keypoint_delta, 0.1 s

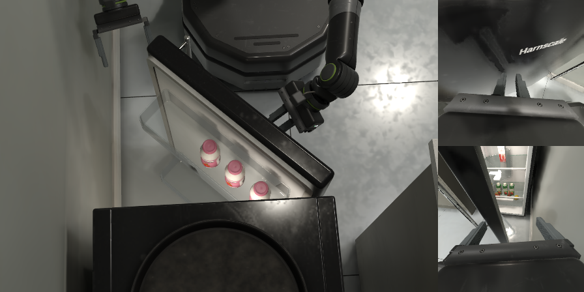R -251 1618 744, 23 52 -83, -96 -1 -27, 110. L 97 1545 526, -67 68 -30, -42 -2 91, 20. Camera 2214, -1 95 30, 100 2 0

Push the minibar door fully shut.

R500500500500500499500500499 L477503483498494489496495498
